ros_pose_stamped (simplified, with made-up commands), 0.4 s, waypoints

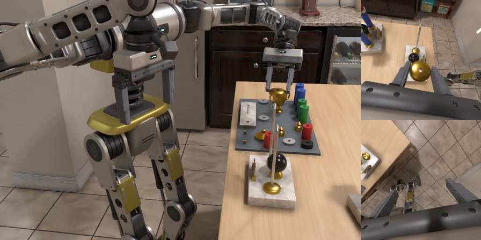R 393 -320 366, 0 0 -100, 0 -100 0, 110. L 435 167 262, 25 -68 -69, -94 -34 -1, 46. Camera 886 -790 668, -59 68 -44, 76 65 -3
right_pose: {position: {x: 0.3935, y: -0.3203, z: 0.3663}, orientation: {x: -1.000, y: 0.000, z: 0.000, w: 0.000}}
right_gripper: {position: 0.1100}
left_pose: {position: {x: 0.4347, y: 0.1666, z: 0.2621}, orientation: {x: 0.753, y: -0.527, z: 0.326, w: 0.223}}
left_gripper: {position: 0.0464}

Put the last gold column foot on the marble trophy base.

right_pose: {position: {x: 0.3935, y: -0.3202, z: 0.3664}, orientation: {x: -1.000, y: 0.000, z: 0.000, w: 0.000}}
left_pose: {position: {x: 0.4479, y: 0.1307, z: 0.2559}, orientation: {x: 0.752, y: -0.526, z: 0.326, w: 0.227}}
left_gripper: {position: 0.0366}
